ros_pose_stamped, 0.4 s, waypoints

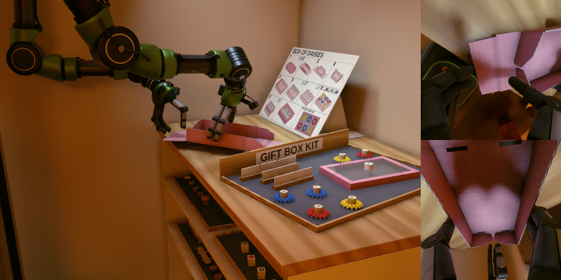R 587 -15 58, -25 22 -94, -64 -77 -1, 120, tips 0 -70 146, 12 67 148, -12 67 148. L 459 89 49, 22 -22 -95, 57 -76 31, 59, tips 0 38 137, 12 -38 138, -12 -37 138. Base. Camera 174 -1280 413, 27 92 -28, 96 -29 -3
right_pose: {position: {x: 0.5866, y: -0.0152, z: 0.0585}, orientation: {x: -0.928, y: 0.332, z: 0.158, w: 0.063}}
right_gripper: {position: 0.1197}
right_thumb: {thumb_x: 0.0000, thumb_y: -0.0698, thumb_z: 0.1463}
right_index: {index_x: 0.0115, index_y: 0.0674, index_z: 0.1476}
right_middle: {middle_x: -0.0115, middle_y: 0.0666, middle_z: 0.1484}
left_pose: {position: {x: 0.4592, y: 0.0887, z: 0.0493}, orientation: {x: 0.935, y: 0.316, z: 0.070, w: 0.143}}
left_gripper: {position: 0.0589}
left_thumb: {thumb_x: 0.0000, thumb_y: 0.0385, thumb_z: 0.1374}
left_index: {index_x: 0.0115, index_y: -0.0377, index_z: 0.1385}
left_middle: {middle_x: -0.0115, middle_y: -0.0374, middle_z: 0.1383}
base: {forward: 0.0000, left: 0.0000, turn_left: 0.000}

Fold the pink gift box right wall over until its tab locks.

right_pose: {position: {x: 0.6133, y: -0.0178, z: 0.0587}, orientation: {x: -0.886, y: 0.431, z: 0.153, w: 0.076}}
right_gripper: {position: 0.1048}
right_thumb: {thumb_x: 0.0000, thumb_y: -0.0646, thumb_z: 0.1481}
right_index: {index_x: 0.0115, index_y: 0.0651, index_z: 0.1484}
right_middle: {middle_x: -0.0115, middle_y: 0.0594, middle_z: 0.1501}
left_pose: {position: {x: 0.5118, y: 0.1092, z: 0.0268}, orientation: {x: 0.924, y: 0.316, z: 0.068, w: 0.202}}
left_gripper: {position: 0.0591}
left_index: {index_x: 0.0115, index_y: -0.0380, index_z: 0.1385}
left_middle: {middle_x: -0.0115, middle_y: -0.0375, middle_z: 0.1382}
